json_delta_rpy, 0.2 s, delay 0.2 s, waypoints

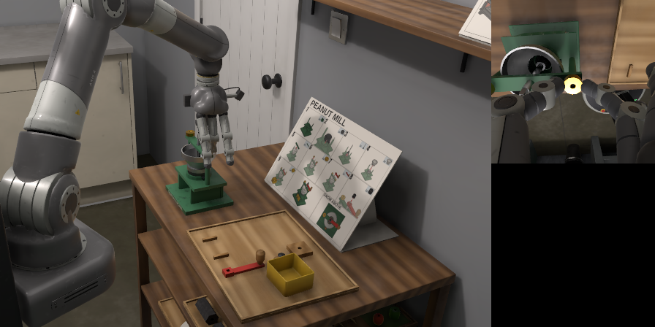R 632 159 197, -1 -1 -100, -45 -89 2, 20, tips 0 -23 175, 30 101 174, 0 20 178, -30 100 175. Camera -350 -863 855, 67 60 -45, 68 -73 4

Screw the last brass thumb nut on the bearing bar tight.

{"arm": {"position": {"x": 0.6, "y": -1.1, "z": 0.5}, "rotation": {"roll": -0.1, "pitch": -0.2, "yaw": -49.0}, "grip": 0.03, "thumb": {"thumb_x": 0.0, "thumb_y": 3.8, "thumb_z": -1.4}, "index": {"index_x": 0.0, "index_y": -2.9, "index_z": 0.9}, "middle": {"middle_x": 0.0, "middle_y": -6.6, "middle_z": -2.0}, "ring": {"ring_x": 0.0, "ring_y": -0.2, "ring_z": 0.1}}}
